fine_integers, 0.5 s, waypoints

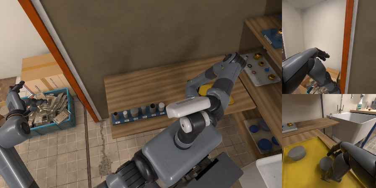R 222 -518 28, 20 -54 -82, -97 -22 -9, 38, tips 16 9 124, 27 84 125, 6 44 75, -13 41 67. L 567 372 571, 51 -53 -67, -86 -37 -36, 96, tips 17 13 122, 29 -106 123, 6 -107 125, -18 -107 121. Camera -19 228 1208, 42 -29 -86, -59 -80 -2
22178,-51818,2783,21145,-17365,7450,3784,1639,948,12358,2690,8356,12491,560,4407,7464,-1313,4050,6666,56695,37239,57065,21939,-16864,12053,9600,1685,1263,12196,2906,-10596,12350,560,-10688,12460,-1799,-10703,12098

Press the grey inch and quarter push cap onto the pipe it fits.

22137,-51919,2752,21157,-17380,7451,1284,1641,2274,12359,2583,7136,12494,560,4395,7400,-1334,4076,6600,56662,37189,57088,21939,-16864,12061,9600,1684,1262,12196,2905,-10594,12350,560,-10686,12460,-1799,-10704,12098
